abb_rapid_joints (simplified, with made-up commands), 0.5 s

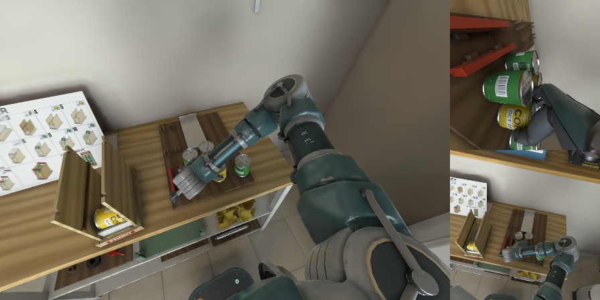R joints 88 29 -125 117 35 -100 88, 470 -164 881, -1 -64 -76, 100 -3 1, 60, tips 15 9 124, 21 83 125, 4 84 125, -13 80 122, -28 90 109. Torso joints 731. Base. Head -25 50. Camera 123 -36 1448, 57 -27 -77, -43 -90 0
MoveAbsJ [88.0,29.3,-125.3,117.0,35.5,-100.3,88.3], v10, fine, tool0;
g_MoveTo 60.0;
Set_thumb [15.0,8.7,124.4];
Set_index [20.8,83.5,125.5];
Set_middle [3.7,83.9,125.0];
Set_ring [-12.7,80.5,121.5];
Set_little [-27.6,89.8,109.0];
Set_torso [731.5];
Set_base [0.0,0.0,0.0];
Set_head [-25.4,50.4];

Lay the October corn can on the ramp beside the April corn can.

MoveAbsJ [88.5,29.5,-124.8,117.6,36.0,-100.8,88.0], v20, fine, tool0;
g_MoveTo 42.2;
Set_thumb [18.4,50.8,114.3];
Set_index [20.4,60.7,121.5];
Set_middle [4.5,70.3,123.1];
Set_ring [-11.8,74.9,120.6];
Set_little [-27.6,86.2,110.0];
Set_base [0.0,0.1,0.0];
